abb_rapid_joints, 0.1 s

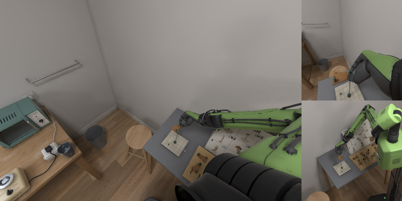R joints -46 83 104 -3 116, 392 -398 260, 15 47 -87, 95 -32 -1, 2, tips 15 36 124, 15 61 125, 7 45 62, -10 43 56. Torso joints 931. Base. Head -29 46. Camera 121 -39 887, 61 -33 -72, -48 -88 0
MoveAbsJ [-46.5,83.1,103.8,-3.2,116.4], vmax, fine, tool0;
g_MoveTo 2.0;
Set_thumb [14.8,35.8,124.3];
Set_index [15.5,60.9,125.1];
Set_middle [6.8,44.8,62.4];
Set_ring [-10.1,42.9,55.6];
Set_torso [930.8];
Set_base [0.0,0.0,0.0];
Set_head [-28.6,45.9];

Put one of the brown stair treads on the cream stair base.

MoveAbsJ [-46.5,83.2,103.7,-3.1,116.4], vmax, fine, tool0;
g_MoveTo 0.0;
Set_thumb [15.7,44.8,121.9];
Set_index [16.4,51.3,122.1];
Set_middle [6.7,44.3,63.1];
Set_ring [-10.0,42.6,55.9];
Set_torso [909.4];
